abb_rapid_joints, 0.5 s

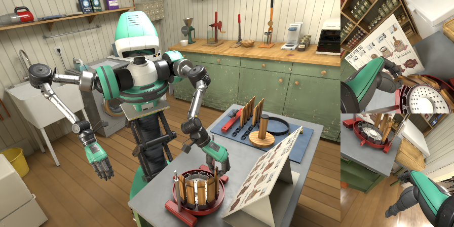R joints 25 116 -48 135 -118 20 -141, 367 -346 136, 0 -1 -100, 96 26 0, 96, tips 15 -12 123, 21 105 125, 4 106 125, -12 107 122, -28 104 102. L joints 103 1 -115 48 73 -74 91, 678 55 172, 0 2 -100, -79 -61 -1, 10, tips 15 -33 124, 23 -58 125, 6 -58 125, -10 -43 56, -22 -42 51. Torso joints 257. Base. Camera 1156 -315 808, -80 33 -50, 43 90 -10
T_ROB_R: MoveAbsJ [24.6,116.3,-47.9,135.0,-118.3,19.5,-141.4], vmax, fine, tool0;
T_ROB_R: g_MoveTo 96.0;
T_ROB_R: Set_thumb [15.1,-12.3,123.0];
T_ROB_R: Set_index [21.3,104.5,124.6];
T_ROB_R: Set_middle [4.1,106.0,125.3];
T_ROB_R: Set_ring [-12.4,107.1,121.5];
T_ROB_R: Set_little [-28.1,104.4,102.2];
T_ROB_L: MoveAbsJ [102.6,1.1,-115.0,48.5,72.8,-74.2,91.3], vmax, fine, tool0;
T_ROB_L: g_MoveTo 9.6;
T_ROB_L: Set_thumb [14.8,-33.4,124.0];
T_ROB_L: Set_index [23.5,-58.0,125.1];
T_ROB_L: Set_middle [5.7,-58.0,124.8];
T_ROB_L: Set_ring [-10.4,-42.6,55.9];
T_ROB_L: Set_little [-22.0,-42.1,51.0];
Set_torso [256.9];
Set_base [0.0,0.0,0.0];

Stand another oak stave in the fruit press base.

T_ROB_R: MoveAbsJ [24.7,116.1,-48.1,135.0,-118.7,19.6,-141.2], vmax, fine, tool0;
T_ROB_R: Set_thumb [14.9,-12.0,123.1];
T_ROB_R: Set_index [21.4,105.3,124.6];
T_ROB_R: Set_middle [3.7,105.6,125.5];
T_ROB_R: Set_ring [-12.6,106.7,121.6];
T_ROB_R: Set_little [-28.2,104.3,102.2];
T_ROB_L: MoveAbsJ [101.1,0.0,-117.3,47.1,73.5,-72.1,92.2], vmax, fine, tool0;
T_ROB_L: g_MoveTo 0.0;
T_ROB_L: Set_thumb [14.8,-41.4,122.0];
T_ROB_L: Set_index [22.5,-54.0,124.1];
T_ROB_L: Set_middle [5.7,-54.0,123.8];
T_ROB_L: Set_ring [-10.2,-42.5,55.9];
T_ROB_L: Set_little [-21.6,-42.1,51.2];
Set_torso [258.1];
Set_base [0.1,0.0,0.0];
